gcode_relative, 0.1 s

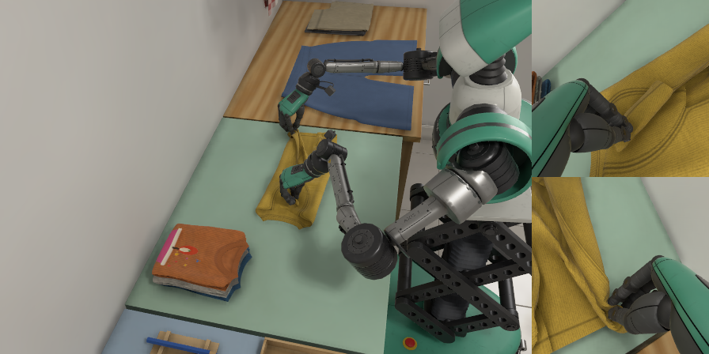R 556 -261 27, 1 0 -100, 69 72 0, 0, tips 16 41 125, 23 53 126, 4 50 125, -13 47 122, -28 49 110. L 487 48 32, 0 -1 -100, -100 0 0, 0, tips 13 -43 125, 21 -49 125, 3 -51 127, -13 -47 122, -28 -49 109. Base. Camera 267 1043 1067, 21 -70 -68, -97 -24 -6

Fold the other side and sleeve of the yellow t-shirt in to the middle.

T1 G91 G1 X0.6 Y0.5 Z0.5 A0.0 B0.0 C-0.7 S0.0
